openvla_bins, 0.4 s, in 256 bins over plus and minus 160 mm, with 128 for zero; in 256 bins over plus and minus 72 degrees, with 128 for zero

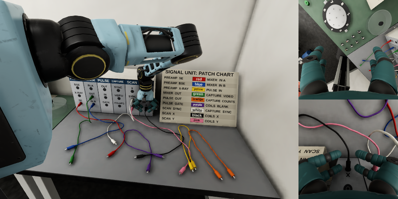R -21 66 824, -2 88 48, -100 -5 4, 26, tips 19 -21 109, 19 21 109, -19 21 109, -19 -22 109. L -665 -139 549, -2 88 48, 69 -33 65, 112, tips 19 66 131, 19 -66 131, -19 -66 131, -19 66 131. Base. Camera 520, 3 -88 -48

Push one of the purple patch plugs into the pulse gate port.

129 139 95 130 81 102 60 128 128 128 128 128 128 128 128 128 128 128 128 128 128 128 128 128 128 255 128 128 128 128 128 128 128 128 128 128 128 128 128 128 128
